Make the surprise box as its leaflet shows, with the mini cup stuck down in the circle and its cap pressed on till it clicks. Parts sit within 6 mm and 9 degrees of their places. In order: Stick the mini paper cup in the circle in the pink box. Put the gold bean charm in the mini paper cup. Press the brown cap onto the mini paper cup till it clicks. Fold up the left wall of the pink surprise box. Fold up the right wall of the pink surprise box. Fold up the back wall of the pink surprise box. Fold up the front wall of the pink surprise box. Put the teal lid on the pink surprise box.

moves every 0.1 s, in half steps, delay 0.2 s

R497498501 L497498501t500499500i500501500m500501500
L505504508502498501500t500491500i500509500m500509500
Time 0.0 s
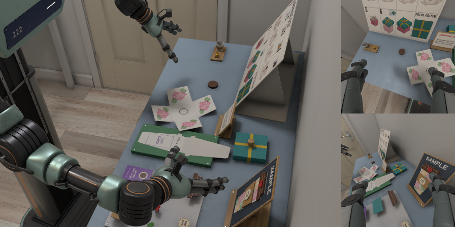C545 R503704406555544571574513434126t500425646i512574647m488574647e401674403 L489712552560580508496514401126t500575645i512426647m488426647e422641615

L516516520503496502500t500488500i500512500m500512500
L529528536504494505500t500489500i500511500m500511500
L544538550506490509500t500492500i500511500m500511500
L555546562506486509500t500493500i500511500m500511500
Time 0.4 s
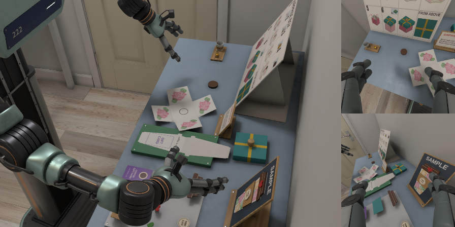C545 R503704406555544571574513434126t500425646i512574647m488574647e401674403 L493716556558581511498515401109t500564646i512438647m488438647e423641615

R498498499 L561550571505484510500t500494500i500511500m500511500
L562546578502482511500t500494500i500511500m500511500
L565542580498478511500t500494500i500511500m500511500
L565540583496476509500t500493500i500511500m500511500
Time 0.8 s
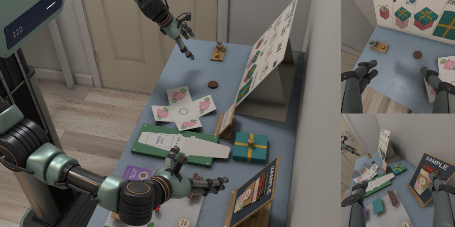C545 R503704406555544571574513434126t500425646i512574647m488574647e401674403 L504725568551584519506519402090t500556646i512449647m488449647e426645613

L564536582493474510500t500492500i500511500m500511500
L564532585487472508500t500491500i500511500m500511500
L565528587482468505500t500491500i500505500m500505500
L559522581482468502500t500491500i500505500m500505500
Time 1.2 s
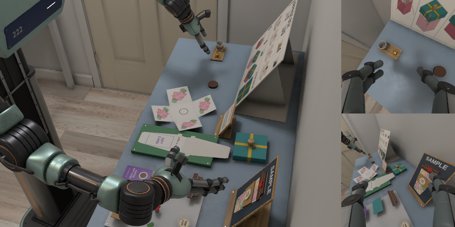C545 R503704405555544571574513434126t500425646i512574647m488574647e401674403 L518734586540589524522516404069t500548646i512462647m488462647e431650609

L547516566483472501500t500490500
L534510551484478499500t500499499i500504499m500504499
L520504532489486498500t500498499i500504499m500504499
L509500515495492497500t500498500i500501500m500501500
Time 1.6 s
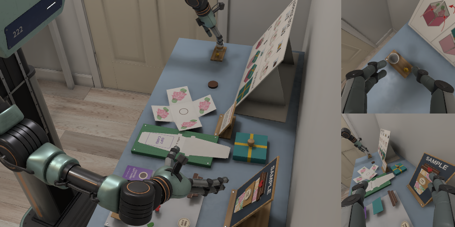C545 R503704406555544571574513434126t500425646i512574647m488574647e401674403 L531739603532593518544502410051t500537646i512468647m488468647e439654604

L501498506t500495500i500502500m500502500
Li500498500m500498500
Li500501500m500501500
Li500498500m500498500
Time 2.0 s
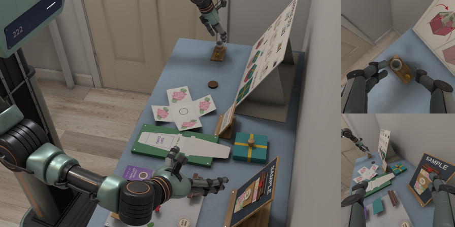C545 R503704406555544571574513434126t500425646i512574647m488574647e401674403 L533740605533593517547499412047t500534645i512470646m488470646e440655603

hold
hold
L496494500
hold
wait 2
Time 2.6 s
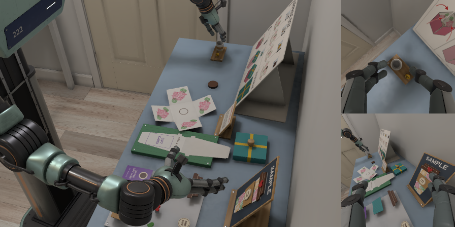C545 R503704406555544571574513434126t500425646i512574647m488574647e401674403 L533740605533593517547500412047t500533645i512469646m488469646e440654603

L502514504
L506532506501500503500
L505540503
L503534499t500496500i500504500m500504500
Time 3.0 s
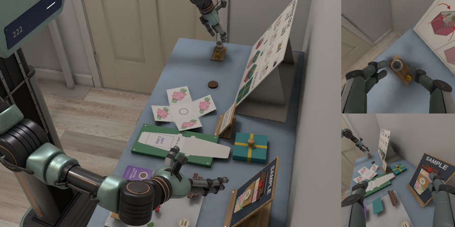C545 R503704406555544571574513434126t500425646i512574647m488574647e401674403 L533743606532593517547500412047t500533645i512469646m488469646e441658600

L500530500t500495500
L497524501t500495500i500505500m500505500
L497514501t500495500i500505500m500505500
Lt500495500i500505500m500505500
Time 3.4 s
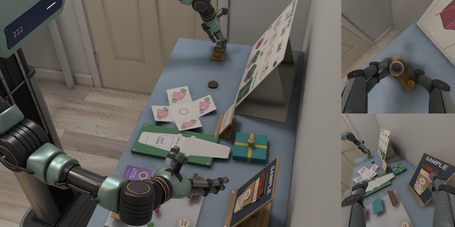C545 R503704406555544571574513434126t500425646i512574647m488574647e401674403 L534750606532593517547500412040t500529646i512472646m488472646e443663595

Lt500495500i500504500m500504500
Lt500495500i500504500m500504500
Lt500495500i500505500m500504500
Lt500495500i500499500m500504500
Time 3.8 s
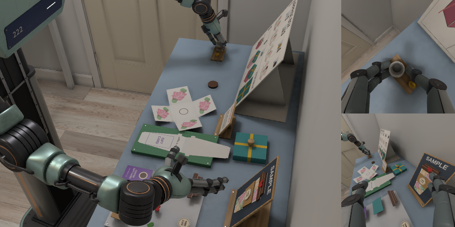C545 R503704406555544571574513434126t500425646i512574647m488574647e401674403 L534751606532593517547500412029t500523645i512477646m488477646e443663594

Lt500500499m500504500
Lt500498499i500502499m500501499
Lt500495498i500506499m500503499
Lt500495499i500505499m500502499
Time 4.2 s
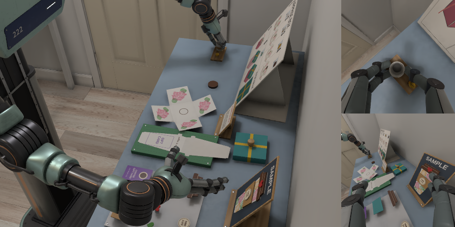C545 R503704406555544571574513434126t500425646i512574647m488574647e401674403 L534751606532593517547500412026t500522645i512477646m488479647e443663594

Li500503500
hold
Li500504499m500503499
hold
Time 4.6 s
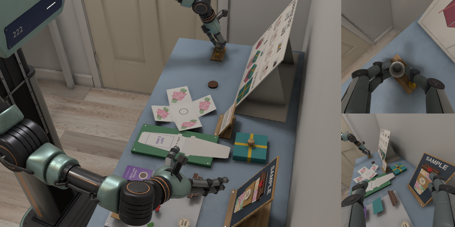C545 R503704406555544571574513434126t500425646i512574647m488574647e401674403 L534751606532593517547500412025t500521645i512478647m488479646e443663594

L497492498t500495499
L496476495
L492460487500502500500
L477458459498510499500m500504499
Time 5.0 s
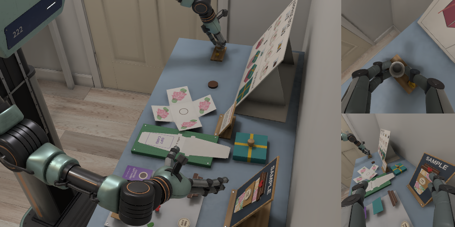C545 R503704406555544571574513434126t500425646i512574647m488574647e401674403 L534750606532593517547501412025t500520645i512478647m488479646e443663594

L462466430498518499500t500495498i500505499
L452476409500522500500
L449482402500524500500t500494498
L447484399500526500500m500505499
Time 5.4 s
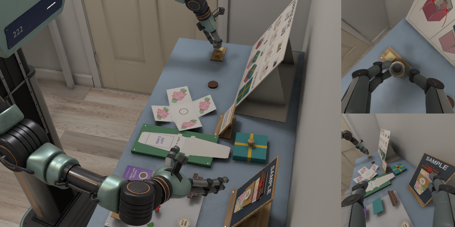C545 R503704406555544571574513434126t500425646i512574647m488574647e401674403 L527743593534593514537500407024t500520645i512478647m488479646e436657603

L448486400500526500500
L448490400499526502500
L448494397499526502500
L447498401500526500500
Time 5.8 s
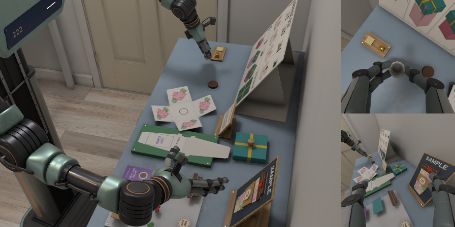C545 R503704405555544571574513434126t500425646i512574647m488574647e401674403 L516740571536593507519500402024t500520645i512478647m488480646e429660603

L448500400498526499500
L447504399498526499500
L447508399500526500500
L448512400499526502500
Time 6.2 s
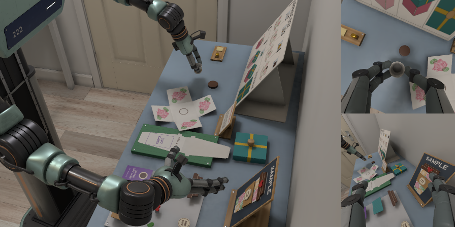C545 R503704405555544571574513434126t500425646i512574647m488574647e401674403 L506741550537593500500500400024t500520645i512478647m488480646e419671593

L450514401499526502500
L450514401500524500500
L450514404498524499500
L460512426498520499500
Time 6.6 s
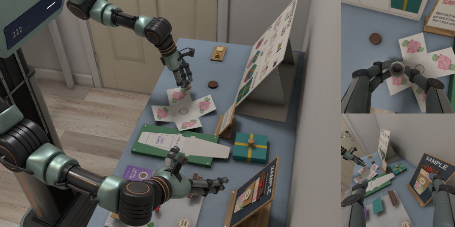C545 R503704405555544571574513434126t500425646i512574647m488574647e401674403 L495744529536593493482500402024t500520645i512478647m488480646e405683572

L472508451500514500500
L486504477
hold
hold
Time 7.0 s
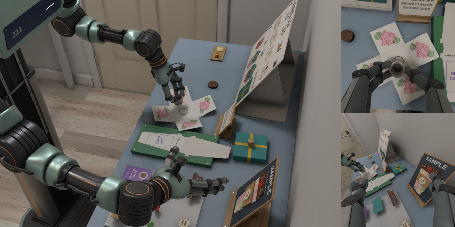C545 R503704405555544571574513434126t500425646i512574647m488574647e401674403 L489746517535593490471500404024t500520645i512478647m488480646e397686559

L499498502
hold
hold
L512516496
L525532495
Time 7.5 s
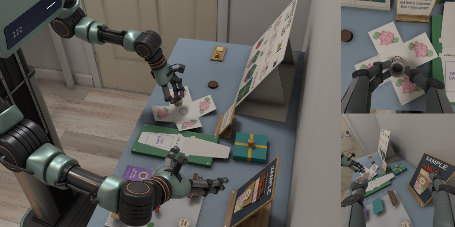C545 R503704405555544571574513434126t500425646i512574647m488574647e401674403 L489746517535593490471500404024t500520645i512478647m488480646e397686559

L524536496
L513528499498502499500
L503522499
L497514501
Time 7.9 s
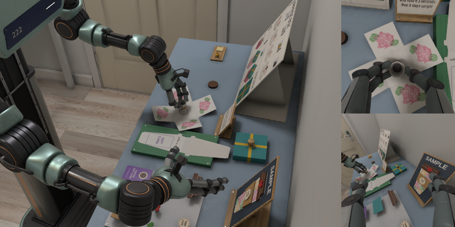C545 R503704405555544571574513434126t500425646i512574647m488574647e401674403 L493751516535593490471500404024t500520645i512478647m488480646e401688557

L497508501
hold
Li500506498m500504499
hold
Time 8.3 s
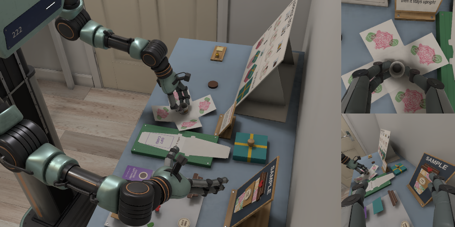C545 R503704405555544571574513434126t500425646i512574647m488574647e401674403 L493755516535593489471499404024t500520645i512478647m488480646e402688557

Lt500496499i500504499m500503499
L496500502t500499500i500501500m500501500
L496498502t500501500i500499500m500499500
Lt500502500i500497500m500498500
L497498501t500503500i500496500m500496500
L499496502t500504500i500495500m500495500
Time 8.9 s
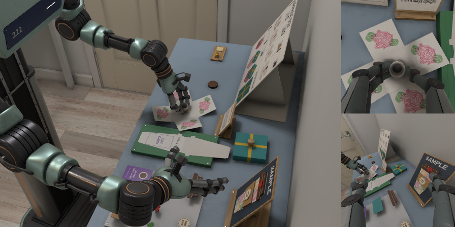C545 R503704405555544571574513434126t500425646i512574647m488574647e401674403 L493755516535593489471499404025t500521646i512478647m488480646e402688557

L499494502t500510500i500491500m500490500
L499490502t500509500i500494500
L499484502i500496500
L499468502t500503500
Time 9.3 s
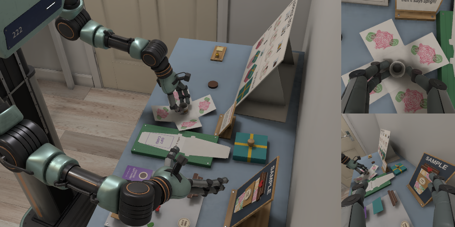C545 R503704405555544571574513434126t500425646i512574647m488574647e401674403 L493754516535593489471499404036t500526646i512472647m488474646e402688557

L502452508502498501500t500495500i500504500m500504500
L515454536501496503500t500495500i500505500m500510500
L529470566501494506500t500495500i500505500
L541486588501494506500t500495500i500505500m500504500
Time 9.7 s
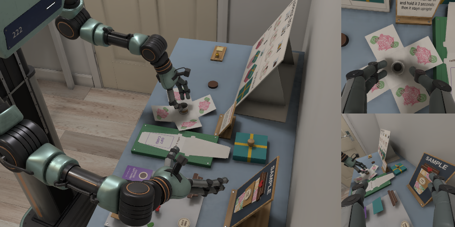C545 R503704405555544571574513434126t500425646i512574647m488574647e401674403 L494747517535593489472500404043t500530646i512470647m488471646e404687562

L546492601500492507500t500495500i500505500m500503500
L545494603502492508500t500499500i500501500m500501500
L543494599502492508500t500497499i500502500m500503500
L542494597501492506500t500499500i500502500m500501500
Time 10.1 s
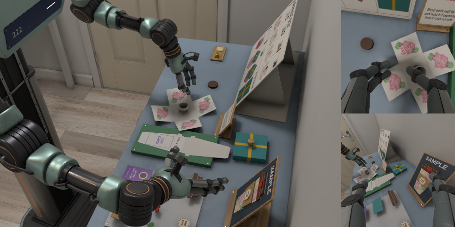C545 R503704405555544571574513434126t500425646i512574647m488574647e401674403 L501744534531595491476499403031t500525646i512475647m488477646e415681579

L545494600501492506500t500496499i500503499m500501500
L544494602503492507500m500501500
L545494600502492508500t500500501i500501500m500499500
L544494598502492508500t500501501
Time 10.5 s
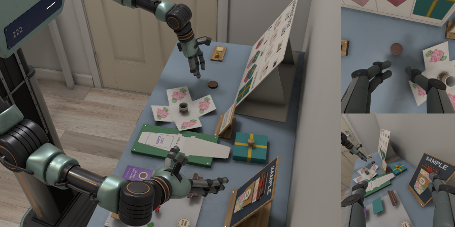C545 R503704405555544571574513434126t500425646i512574647m488574647e401674403 L512743558526596494482499402026t500522645i512478646m488479646e430666597

L545494600503490507500
L543494599501492506500
L538494592501492506500
L530494572502494504500
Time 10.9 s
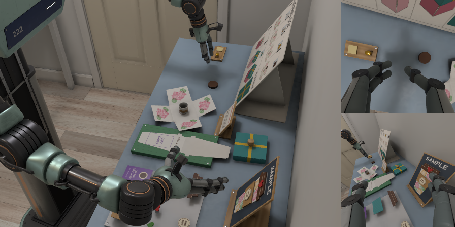C545 R503704406555544571574513434126t500425646i512574647m488574647e401674403 L521743576521598497488499401026t500522646i512479646m488479646e437660600

L520496551502496504500
L508496524
hold
hold
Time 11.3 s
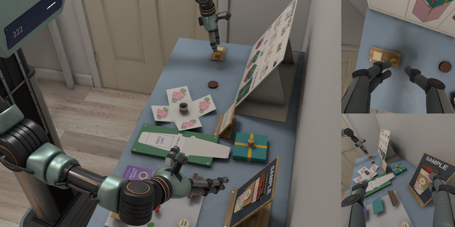C545 R503704406555544571574513434126t500425646i512574647m488574647e401674403 L529742593517599498492499400027t500522646i512479646m488478646e444658599

hold
L502514501
L509532501
L508538498
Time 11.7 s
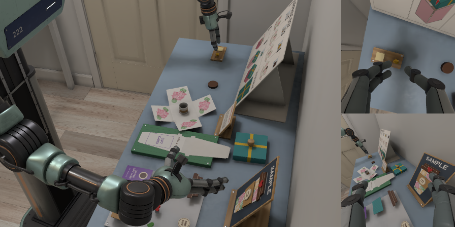C545 R503704406555544571574513434126t500425646i512574647m488574647e401674403 L529742593517599498492500400026t500522646i512479646m488478646e444658599

L506536499t500495500i500504500m500503500
L500530500t500494500m500504500
L498524499501498498500i500504500m500504500
L497512501t500494500i500504500m500504500
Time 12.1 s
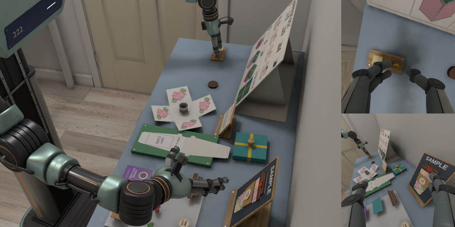C545 R503704405555544571574513434126t500425646i512574647m488574647e401674403 L531751593517599498492499400023t500520646i512480646m488480646e447664591

Lt500494500i500504500m500504500
Lt500494500i500504500m500504500
Lt500494500i500505500m500504500
Lt500494500i500505500m500504500
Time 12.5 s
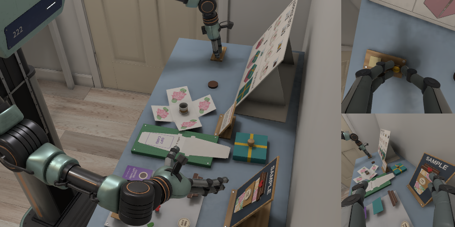C545 R503704406555544571574513434126t500425646i512574647m488574647e401674403 L531754593518598499493500400011t500513646i512485646m488484646e447665590

Lt500497499i500505500m500501500
Lt500500499i500505500m500499500
Li500505500
Li500506500
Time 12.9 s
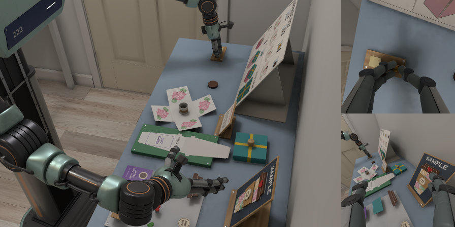C545 R503704405555544571574513434126t500425646i512574647m488574647e401674403 L531753593518598499493500400004t500509646i512489647m488486647e447665590

Lt500497499i500501499m500503499
L498494499t500495498i500500499m500505499
L496476495t500495498
L493458488500498500500t500497499m500503499
